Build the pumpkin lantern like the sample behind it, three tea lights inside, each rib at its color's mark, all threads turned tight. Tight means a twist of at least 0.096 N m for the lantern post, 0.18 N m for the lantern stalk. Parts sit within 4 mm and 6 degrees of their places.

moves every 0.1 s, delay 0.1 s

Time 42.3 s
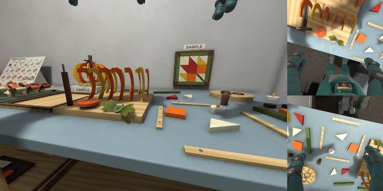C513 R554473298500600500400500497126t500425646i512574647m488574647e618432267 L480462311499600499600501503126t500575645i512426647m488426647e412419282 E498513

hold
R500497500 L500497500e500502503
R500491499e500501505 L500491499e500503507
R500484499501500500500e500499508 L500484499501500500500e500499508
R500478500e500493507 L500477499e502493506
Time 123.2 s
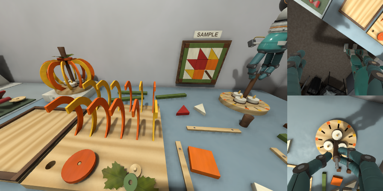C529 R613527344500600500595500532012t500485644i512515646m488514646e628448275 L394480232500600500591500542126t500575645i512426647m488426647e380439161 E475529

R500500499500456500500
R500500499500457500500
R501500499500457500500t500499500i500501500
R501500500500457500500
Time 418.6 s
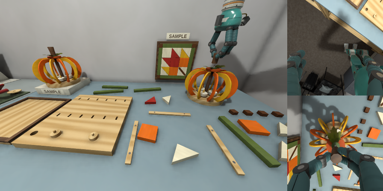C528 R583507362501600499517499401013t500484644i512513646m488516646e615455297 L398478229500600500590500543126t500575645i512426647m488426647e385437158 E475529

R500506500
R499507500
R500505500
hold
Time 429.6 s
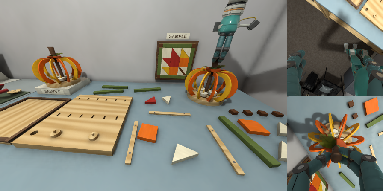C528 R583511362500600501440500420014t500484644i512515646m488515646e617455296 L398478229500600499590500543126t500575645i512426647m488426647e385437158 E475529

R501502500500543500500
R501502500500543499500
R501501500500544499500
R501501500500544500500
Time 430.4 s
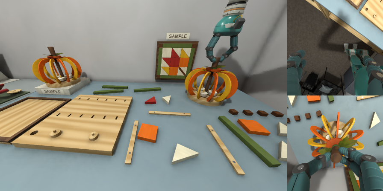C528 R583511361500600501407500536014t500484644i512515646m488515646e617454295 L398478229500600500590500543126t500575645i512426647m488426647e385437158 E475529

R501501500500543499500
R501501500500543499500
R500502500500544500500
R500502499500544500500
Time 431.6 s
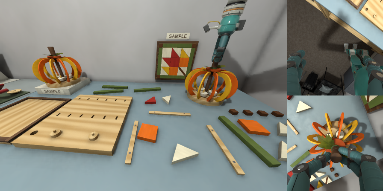C528 R582511361500600499568501573014t500484644i512515646m488515646e616453296 L398478229500600499590500543126t500575645i512426647m488426647e385437158 E475529

R501502500500544500500e499497501
R501502500500544500500
R501502500500544499500
R501502500500543499500
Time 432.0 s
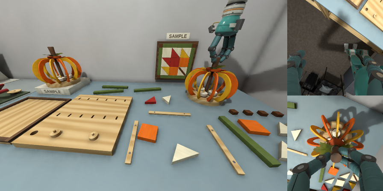C528 R582511361499600500599501516014t500484644i512515646m488515646e616453296 L398478229500600500590500543126t500575645i512426647m488426647e385437158 E475529

R501502500500544500500
R501502500500544500500
R501502500500543500500
R501502500500541500500
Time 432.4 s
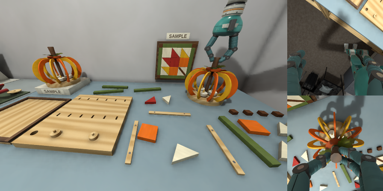C528 R582511362499600500588501453014t500484644i512515646m488515646e616453296 L398478229500600499590500543126t500575645i512426647m488426647e385437158 E475529

R501502500500525500500e499497501
R501502500500509500500
hold
hold
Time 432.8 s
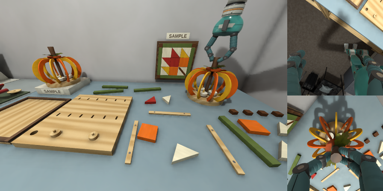C528 R582511362499600500570501428014t500484644i512515646m488515646e616452296 L398478229500600499590500543126t500575645i512426647m488426647e385437158 E475529

Rt500514494
R500501499t500507497i500495498m500495498
R500500499t500499500i500501500m500501500
R500499500t500499500i500502500m500502500
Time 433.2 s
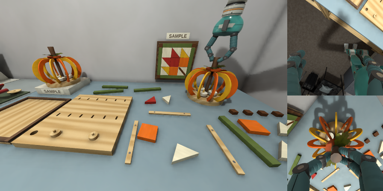C528 R582511362499600500570501428015t500483645i512516646m488515646e616452295 L398478229500600499590500543126t500575645i512426647m488426647e385437158 E475529

R500499500500497500500t500498500i500503500m500503500
R499499499500482500500t500498500
R500499499500465500500
R500500499499458500500
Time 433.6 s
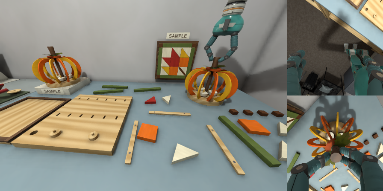C528 R582511361499600500582501442021t500481645i512519646m488518646e616452295 L398478229500600500590500543126t500575645i512426647m488426647e385437158 E475529

R500500500499457500500
R499501500500457500500i500501500m500501500
R500500500500456500500t500499500m500502500
R500500499500456500500i500501501m500502501
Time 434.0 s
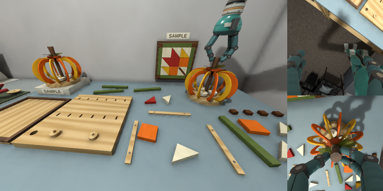C528 R582511361500600500600500504022t500480645i512519646m488519646e616453296 L398478229500600500590500543126t500575645i512426647m488426647e385437158 E475529

R500500499500457500500t500498501i500501501e500498500
R501500499499457500500
R501500500499457500500i500501500
R500500500500457501500
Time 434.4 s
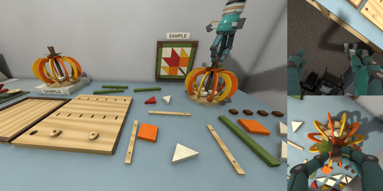C528 R582511361500600499577501564025t500478646i512520647m488521647e616453296 L398478229500600499590500543126t500575645i512426647m488426647e385437158 E475529

R500500499500456500500
R501501499500456500500
R501501500499457500500m500501500
R501500500499457500500e499498500
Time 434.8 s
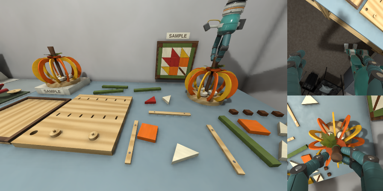C528 R582511361500600500522500598026t500478646i512521646m488521647e616453295 L398478229500600500590500543126t500575645i512426647m488426647e385437158 E475529

R500500500500457500500
R500499500500457500500
R501501500499457500500
R501500501500457500500
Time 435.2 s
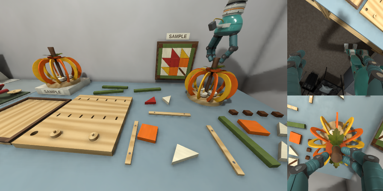C528 R582511361501600500459501591026t500478646i512521646m488522647e616454295 L398478229500600499590500543126t500575645i512426647m488426647e385437158 E475529

R501501501500456500500
R500500500499457500500
R500500500499457500500
R500500501500457500500
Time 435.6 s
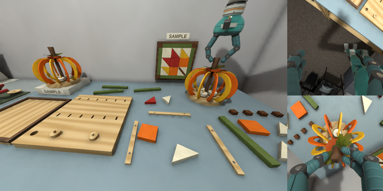C528 R583511361501600500412501548026t500478646i512521646m488522647e616454295 L398478229500600499590500543126t500575645i512426647m488426647e385437158 E475529

R500500501500456500500e500498500
R500500501500456500500
R500500501500457501500
R500500501499457500500
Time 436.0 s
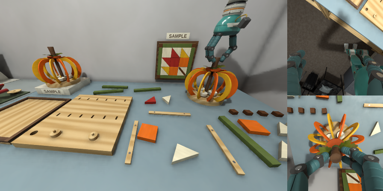C528 R582511361501600501401501484026t500478646i512521646m488522647e617454295 L398478229500600499590500543126t500575645i512426647m488426647e385437158 E475529

R500500500499457500500
R500500500500457500500
R500500500500456500500
R499500501500456500500e500498499
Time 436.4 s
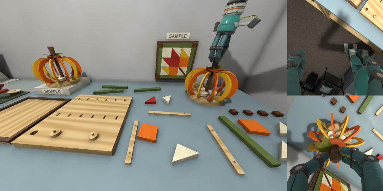C528 R583511361500600501431501428026t500478646i512521646m488522647e617455295 L398478229500600500590500543126t500575645i512426647m488426647e385437158 E475529

R499500501500457500500
R499500500500457500500
R499501500499456500500
R500501500499457500500
